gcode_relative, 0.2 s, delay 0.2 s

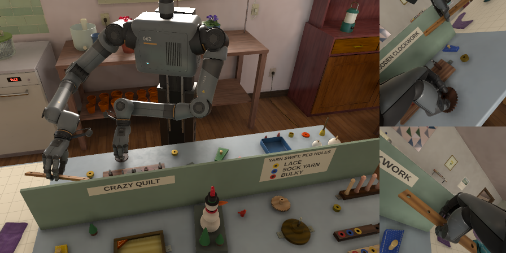R 639 -279 149, 51 3 -86, 86 8 51, 20, tips 17 29 123, 25 65 124, 6 65 125, -14 43 57. L 377 -153 44, 0 -1 -100, -98 -19 0, 13, tips 17 -30 123, 25 -60 124, 6 -58 125, -14 -43 56. Base. Camera 1245 339 913, -79 -15 -60, -20 98 1

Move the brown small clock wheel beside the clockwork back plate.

T1 G91 G1 X0.0 Y0.0 Z0.0 A0.0 B0.0 C0.0 S4.7
T2 G91 G1 X4.9 Y6.2 Z20.4 A0.0 B0.0 C0.0 S31.9
T2 M100 (thumb) -0.1 1.7 0.0
T2 M100 (index) 0.1 -4.6 0.0
T2 M100 (middle) 0.0 -4.7 0.0
T2 M100 (ring) 0.0 0.0 3.0
